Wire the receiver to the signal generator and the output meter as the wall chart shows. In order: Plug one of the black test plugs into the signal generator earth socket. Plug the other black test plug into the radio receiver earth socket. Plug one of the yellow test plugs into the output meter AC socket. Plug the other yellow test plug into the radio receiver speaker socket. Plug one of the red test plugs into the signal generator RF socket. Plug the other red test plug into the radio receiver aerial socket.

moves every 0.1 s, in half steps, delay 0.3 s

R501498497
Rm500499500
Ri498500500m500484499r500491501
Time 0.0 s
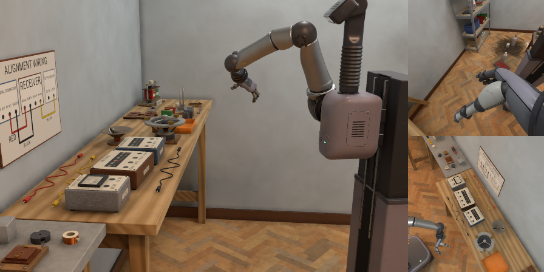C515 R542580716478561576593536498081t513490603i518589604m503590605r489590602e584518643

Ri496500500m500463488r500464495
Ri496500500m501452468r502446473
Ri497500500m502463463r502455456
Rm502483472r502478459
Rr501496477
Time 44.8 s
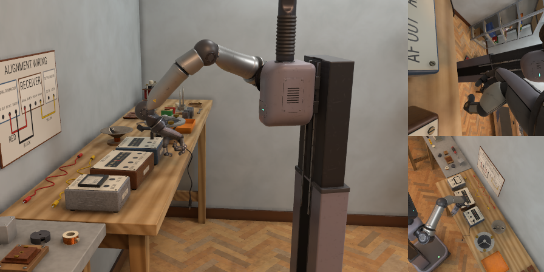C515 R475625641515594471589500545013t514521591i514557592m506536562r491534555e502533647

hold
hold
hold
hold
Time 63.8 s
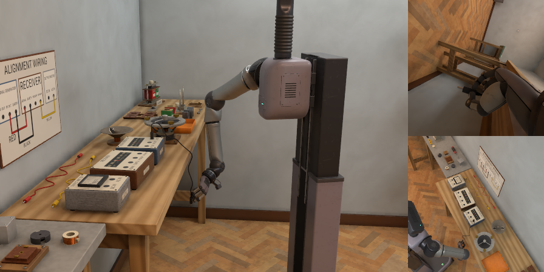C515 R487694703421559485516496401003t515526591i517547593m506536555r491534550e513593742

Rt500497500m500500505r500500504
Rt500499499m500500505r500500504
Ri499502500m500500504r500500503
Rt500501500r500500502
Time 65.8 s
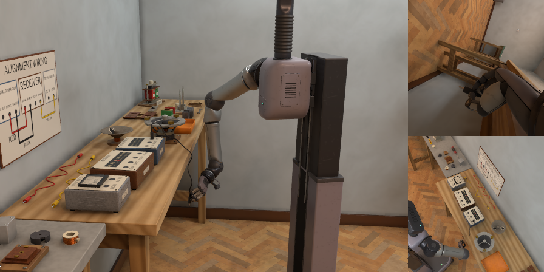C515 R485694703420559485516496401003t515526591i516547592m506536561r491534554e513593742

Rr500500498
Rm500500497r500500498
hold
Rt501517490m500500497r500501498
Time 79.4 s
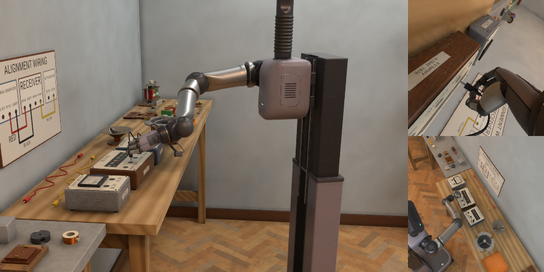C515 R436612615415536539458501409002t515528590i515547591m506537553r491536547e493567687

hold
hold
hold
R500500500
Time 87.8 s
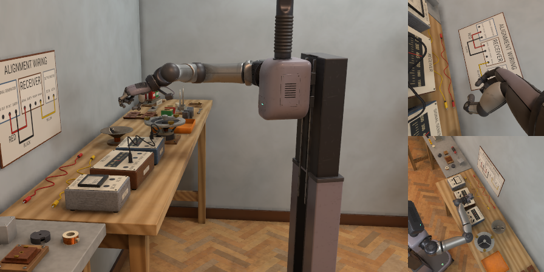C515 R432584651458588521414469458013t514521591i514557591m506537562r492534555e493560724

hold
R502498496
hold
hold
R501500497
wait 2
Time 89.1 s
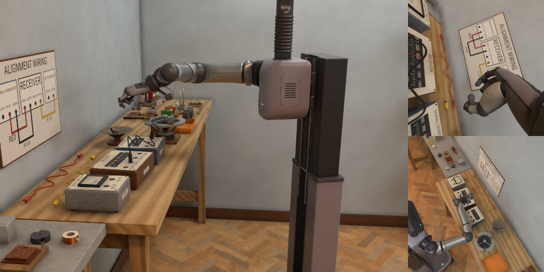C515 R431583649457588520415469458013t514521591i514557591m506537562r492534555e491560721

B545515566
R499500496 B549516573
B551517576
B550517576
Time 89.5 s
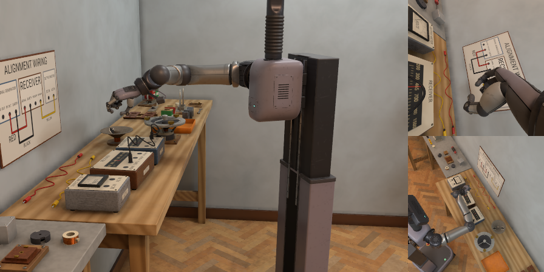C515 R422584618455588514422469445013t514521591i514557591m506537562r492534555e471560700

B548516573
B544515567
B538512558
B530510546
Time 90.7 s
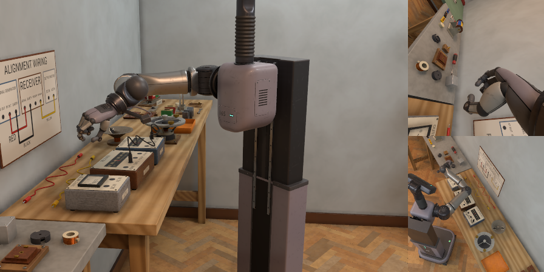C515 R420583544453588497447469421013t514521591i514557591m506537562r492534555e437560637

hold
R483502518497504495500
R461510535491508487500
R432518560485516477500
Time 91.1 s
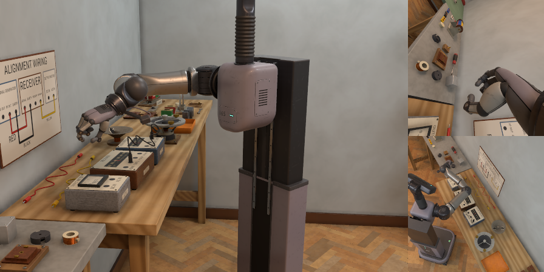C515 R420584544453588497447469421013t514521591i514557591m506537562r492534555e437560637

R412522577478524467500e489524581
R400526588472530458500
R396534590469532453500
R401548587465534451500
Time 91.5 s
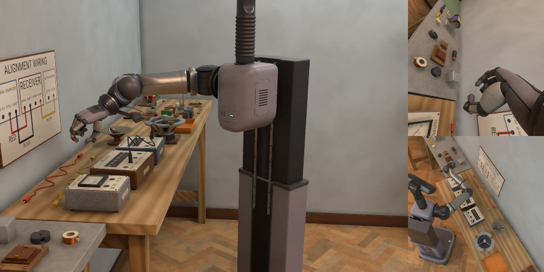C515 R411586551462592494438470427013t514521591i514557591m506537562r492534555e435562646

R409566579464536449500
R426590566465536451500e509542554
R442610550468536452500e511550536
R461626535470532455500e513554523
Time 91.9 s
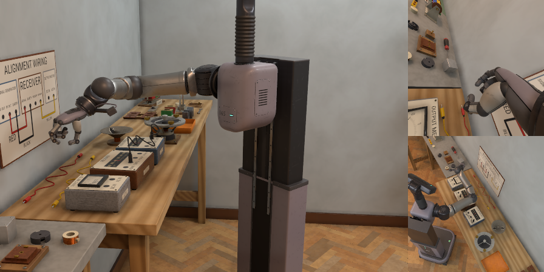C515 R396594565486597482419478445013t514521591i514557591m506537562r492534555e435566659

R475630524474528460500e513552513
R487618513480522470500e512546504
R494594506488514482500
R498560501
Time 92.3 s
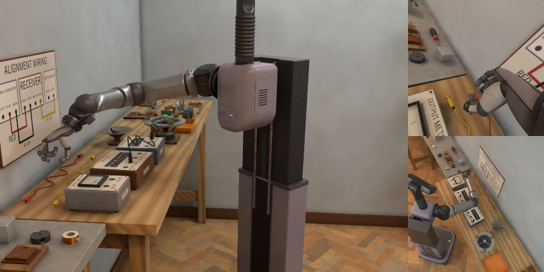C515 R388613571507594466407494464013t514521591i514557591m506537562r492534555e437574664

R500532500498502497500
R502512499
hold
hold
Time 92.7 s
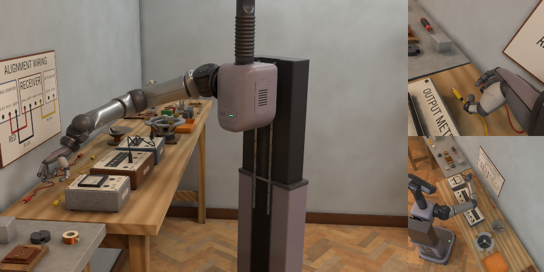C515 R387625572513591460405500470013t514521591i514557591m506537562r492534555e438579664

hold
R506518491499504503500
R508540483499508503500
R511560476500510500500
R510566472500508500500
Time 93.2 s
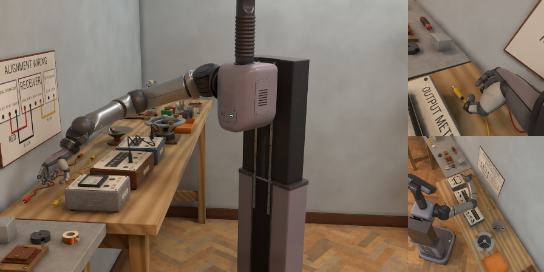C515 R387626572513591460405500470013t514521591i514557591m506537562r492534555e438579663

R510558475
R508546480
R506526487
hold
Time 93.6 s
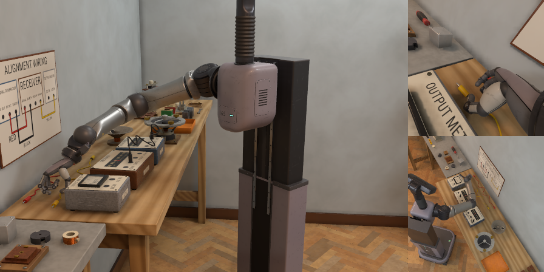C515 R388635568511591459403500475013t514521591i514557591m506537562r492534555e439583658

hold
Rt500504500i500496500
Rt500505500i500495500
hold
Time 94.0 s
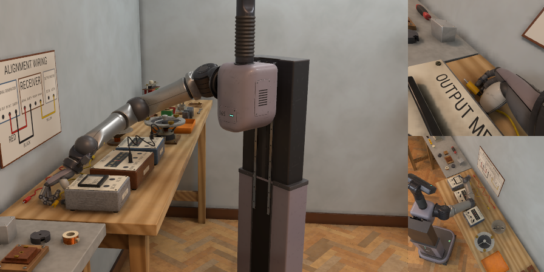C515 R389640566510591459403500475013t515521590i514557591m506537562r492534555e440585656

Ri501495500
Ri501495500
Rt500502500
Rt500499500i500499500
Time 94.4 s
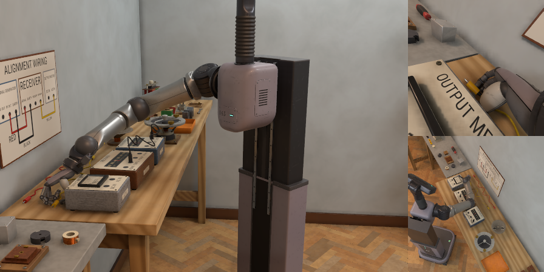C515 R389640566510591459403500475007t515525590i515553591m506537562r492534555e440585656

Rt500503498i501496497m500500499r500500499
Rt500509496i501491495m500500497r500500497
Rt501513494i502488493
Rt500508497i501493497m500500497
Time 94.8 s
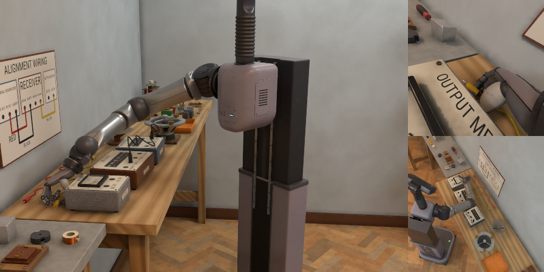C515 R389640566510591459403500475005t515526590i515550592m506537562r492534555e440585656

Rt501505499i501495499m500500497r500500498
Rr500500498
Ri501495498m500500497r500500498
Rt501507497i501493496r500500498
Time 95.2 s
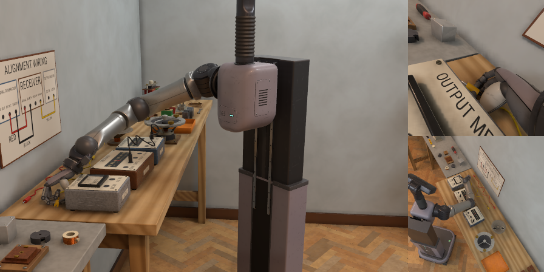C515 R389640566510591459403500475002t515528589i516548591m506537559r492534553e440585656

Rt500505498i500495497m500500498r500500498
Rm500500498r500501498
R503484501502500503500m500500498r500501498e501502504
R503456501506498506500t501505498m500500498e496490508
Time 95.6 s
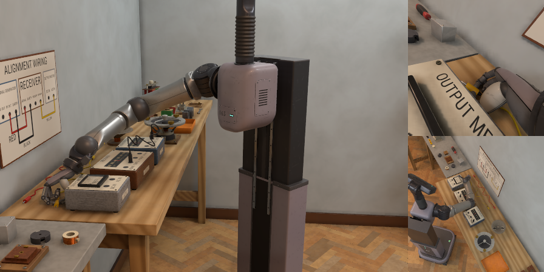C515 R389640566510591459403500475003t515527590i515548591m506537556r492534550e440585656

R506418498517490515500m500501498r500501499e488470508
R511384495532480527500r500501499e482448502
R517368493544470538500e481438493
R520368494552466542500e482436483
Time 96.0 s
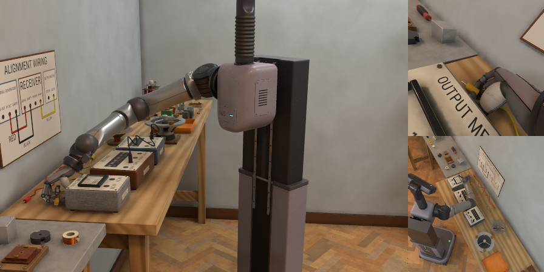C515 R389635566508592462403498474003t515527590i515548591m506537553r492535548e439584657

R524374496554464546500t501507497i502493496
R527384497557464546500t501505498i501495497
R536392500557464546500t501506498i501494497
R549402501557466546500t500505498i500495497
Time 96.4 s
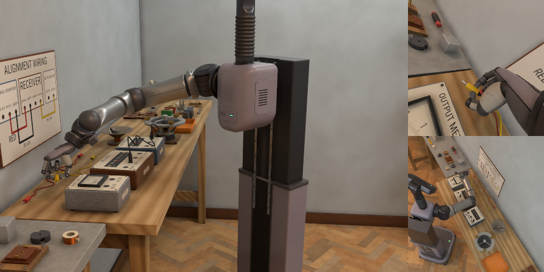C515 R391615566491599487411486455003t515527590i515548591m506538552r491536547e436574655

R567418506555464547500e496456486
R583436510555464547500t501507497i501493496e498468489
R598458514555464547500t501508497i501492496
R608480518557466546500t502510496i502491495
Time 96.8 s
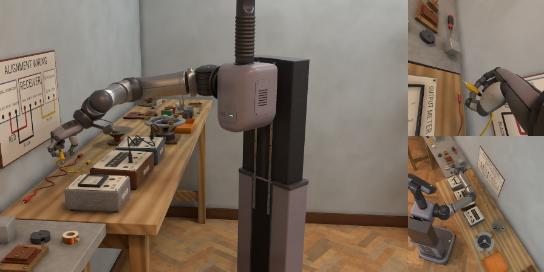C515 R397598567465593513427482434003t515527590i515548591m506538552r491536547e435564652

R616500519557466546500t501511495i502490494
R621518520557464546500t502512494i503488493
R611542520553466544500e505506461
R588570516548470540500t502514493i503487492e505522461
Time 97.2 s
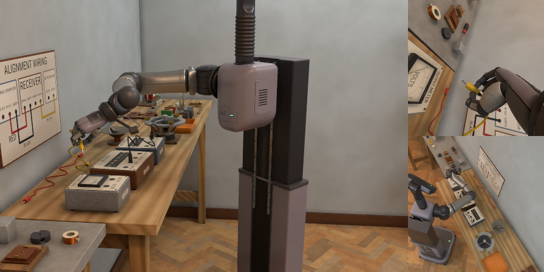C515 R412593570438573530446489416002t515528590i516548591m506538552r491536547e435560651

R557582510537478531500e506532465
R532578505524486518500e505530475
R514556503e505522485
R506534501t501512495i502488494e503516493
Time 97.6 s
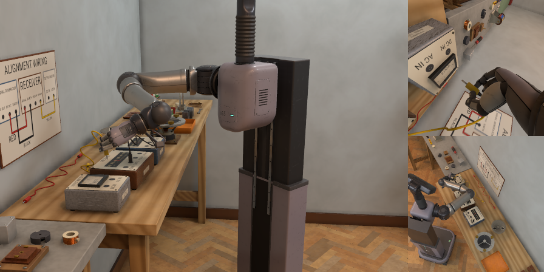C515 R426601574418547534463503407002t515528589i515548591m506538552r491536547e435562645

R503516501t501507498i502492497r500501499
Rt501505498i501494497
Rt501506498
Ri500493496
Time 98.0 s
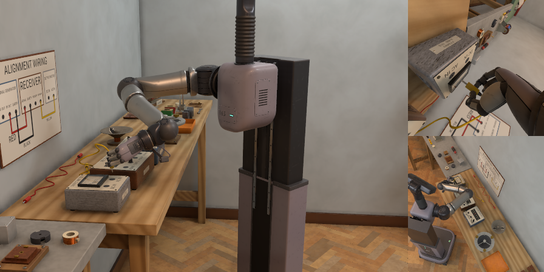C515 R428609574416542534466506406002t515528590i517548592m506538552r491536547e436565643

hold
hold
hold
R502498499501500502500
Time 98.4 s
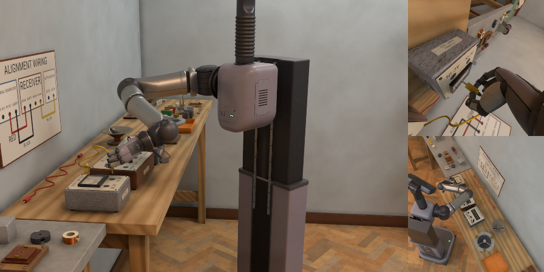C515 R428609574416543534466506406003t515527590i516548592m506538552r491537546e436566643

hold
R502502499501500504500
R503510501501500509500
R503516501502500511500
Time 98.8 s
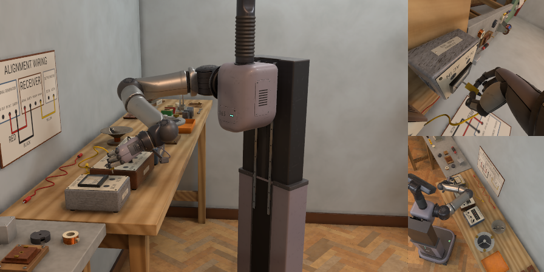C515 R428609574416542534466506406003t515527590i516548592m506538552r491537546e436566643

R503520501503500512500
R503518501
R502514499
R502510499
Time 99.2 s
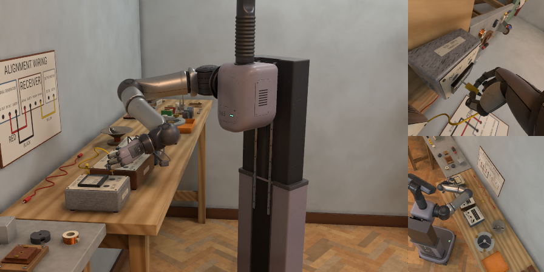C515 R428611574414538534465506406003t515527590i516548592m506538552r491537546e436567641

R502510499
R503508501
R503508501
hold
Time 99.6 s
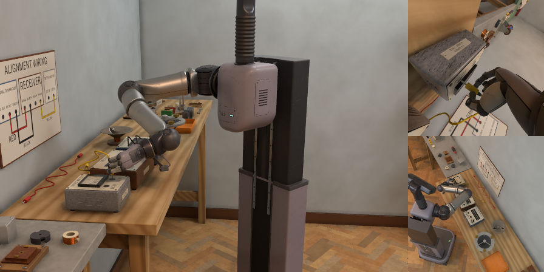C515 R427613574413536534465505406003t515527590i516548592m506538552r491537546e437568640

R502504499
hold
hold
hold
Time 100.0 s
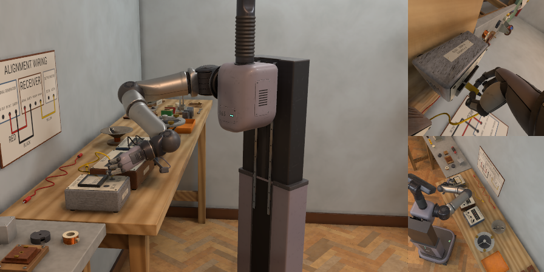C515 R428614574413536534465505406003t515527590i516548592m506538552r491537546e437568640

R503504501t503509496i501491495m500500501r500499501
R503510501t503515492i502486491
R502514499t504521487i504481485
R502518499t504524485i505479483
R502516499t505525483i506477480
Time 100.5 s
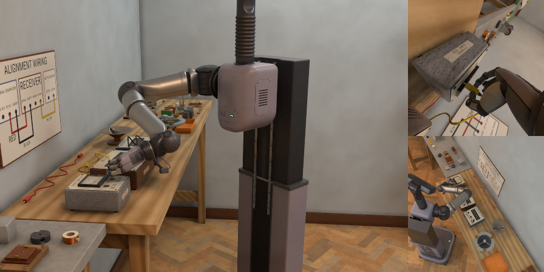C515 R428615574413536534465505406003t515528590i516548592m506538553r492536547e437568640

R502518499t505526482m500500499
R502522499e503516501
R502524499r500501500
Ri506476479
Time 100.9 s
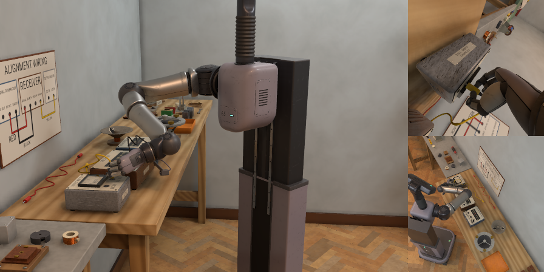C515 R428616574413536534465505406001t514529589i515547591m506538553r491536547e437569639

hold
hold
R502506499
R502496499t504520487i505480485
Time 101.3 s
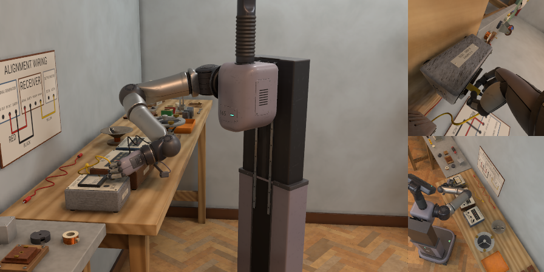C515 R428618574413536534465504406001t513529589i515548591m506538552r491537547e437571640

R502496499503498501500t501507496i501492496
R502496499t500499500i500501500
R502498499501500502500t500498500i500502500
Rt500498500i500503500
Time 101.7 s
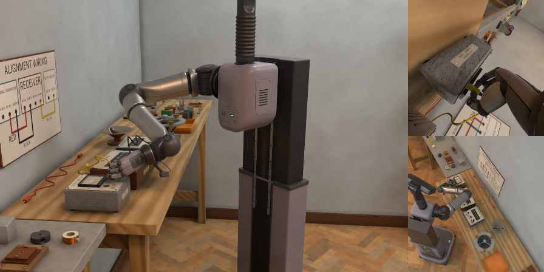C515 R428617574413536534465505406001t514529589i515548591m506538552r491537547e437570640

Rt500496500i500503499
Rt500495501i499506500m500499504r500498503
R502498499i499504500m500498506r500498505
R504496499i499505500m500499507r500498506
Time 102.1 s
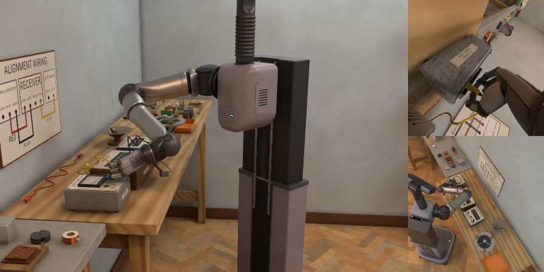C515 R428617574413536534465505406006t514525590i515551592m506538552r491537547e437570640

R519482492498502497500m500500506r500499505
R536466486493504490500
R539446484482510473500r500500502
R533434485471518459500m500500501e494490513
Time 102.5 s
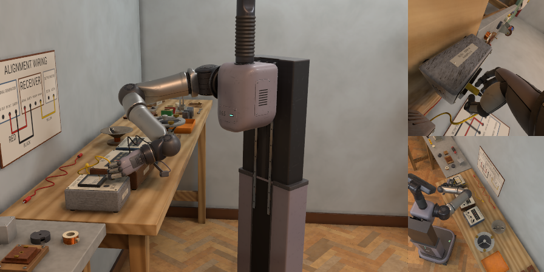C515 R428617574413536534465505406012t514522591i514557591m506536560r492534553e437570639

R519426490462524446500r500500501e491488530
R511424495459526441500e491490537
R504420499456526438500e491488544
R500422507458526439500
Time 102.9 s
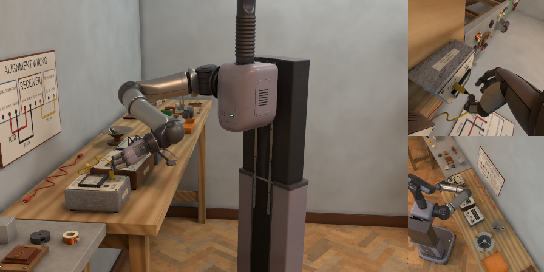C515 R434608572425556535458500409013t514521591i514557591m506537562r492534555e437568640

R490424521459526441500
R480430539464524449500
R463444570476520468500
R449462596491514489500e505488612
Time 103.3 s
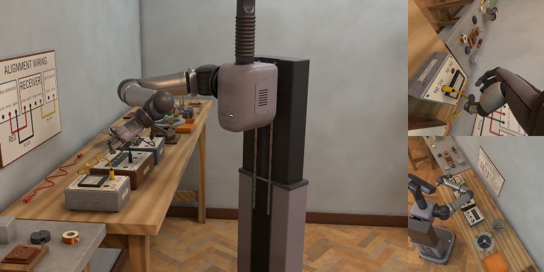C515 R435597572454585527445497417013t514521591i514557591m506537562r492534555e435566648

R437482616501512504500e514492623
R432496622508514512500e522494620
R430502623508518512500e529492617
R430504623508524512500e536492608
